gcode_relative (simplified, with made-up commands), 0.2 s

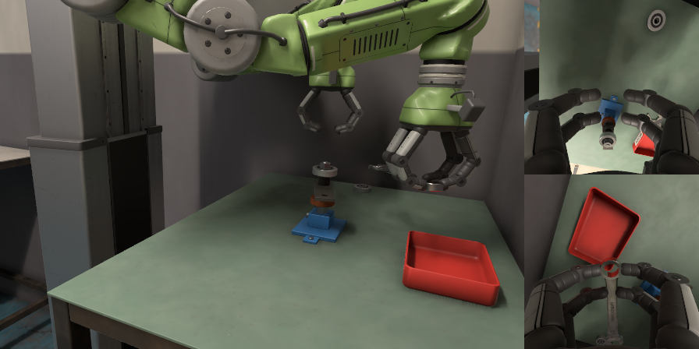R 492 -80 115, 0 -1 -100, -94 -33 0, 19, tips 18 -17 130, 18 17 130, -18 12 130, -18 -13 130. L 329 130 161, 0 0 -100, 99 10 0, 28, tips 18 22 130, 18 -21 130, -18 -21 130, -18 21 130. Base. Camera 373 -645 260, -22 94 -25, 97 24 3

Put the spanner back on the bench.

T1 G91 G1 X9.9 Y38.9 Z-30.8 A0.2 B0.0 C-14.7 S3.7
T2 G91 G1 X0.4 Y0.4 Z-0.2 A0.0 B0.0 C0.0 S27.8
